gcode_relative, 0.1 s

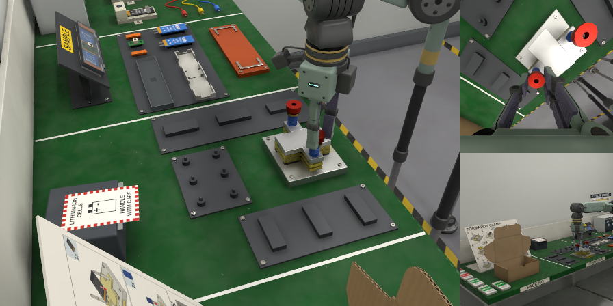R 558 336 93, 0 0 -100, -57 -82 0, 26. Base. Camera 758 946 589, -6 -76 -65, -99 11 -3

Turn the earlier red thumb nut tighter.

G91 G1 X0.0 Y0.0 Z0.0 A0.0 B0.0 C0.1 S38.7
